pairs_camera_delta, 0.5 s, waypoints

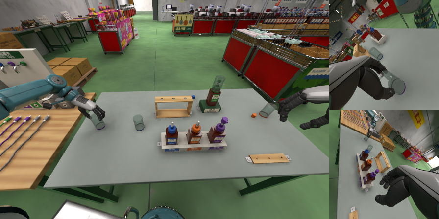R 379 32 319, 0 71 70, -68 -52 52, 30, tips 15 24 124, 24 69 126, 6 69 126. L -381 45 604, -1 71 70, -100 -5 4, 45, tips 15 -17 124, 24 -77 125, 7 -77 125. Base. Head 12 45. Camera 1340, 0 -71 -70

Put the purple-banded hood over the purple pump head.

R: position x=+0 y=+1 z=+0 rotation rx=+0.0 ry=+0.3 rz=+0.3 thumb thumb_x=+0 thumb_y=+0 thumb_z=+0 index index_x=+0 index_y=+0 index_z=+0 middle middle_x=+0 middle_y=+0 middle_z=+0 | L: position x=+0 y=-17 z=-18 rotation rx=+0.0 ry=+0.4 rz=-0.4 grip=-15 thumb thumb_x=+0 thumb_y=-10 thumb_z=-2 index index_x=-1 index_y=+5 index_z=-1 middle middle_x=+0 middle_y=+6 middle_z=-1 | base forward=+0 left=+0 turn_left=+0.0
